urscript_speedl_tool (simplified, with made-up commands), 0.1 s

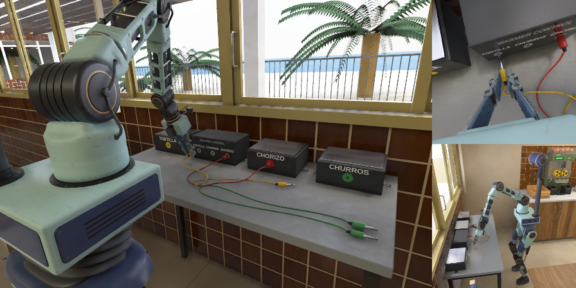R -136 379 1069, 24 90 35, 82 0 -57, 15. Base. Camera 1238, -2 31 95, 100 6 0

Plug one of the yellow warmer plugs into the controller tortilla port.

speedl(in_tool([0.017, 0.001, 0.008, 0.00, 0.00, 0.00]), a=5)
rq_move(255)
set_base([0.000, 0.000, 0.00])
